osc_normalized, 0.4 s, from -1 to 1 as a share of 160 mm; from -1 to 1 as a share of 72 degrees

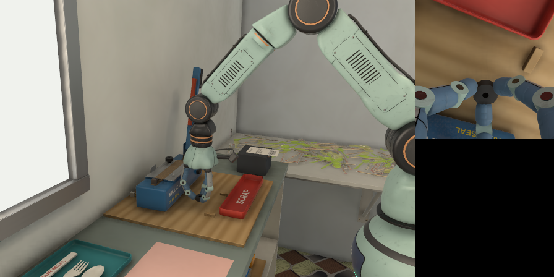R 480 9 46, 1 -1 -100, 16 99 -1, 20, tips 0 -17 146, 16 10 147, -16 8 147. Base. Camera 171 836 456, 32 -91 -27, -94 -34 3

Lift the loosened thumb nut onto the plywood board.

[0.002, -0.001, -0.092, 0.000, 0.000, 0.000, 0.93, 0.000, -0.029, 0.015, 0.028, 0.012, 0.013, -0.028, 0.021, 0.017, 0.000, 0.000, 0.000]
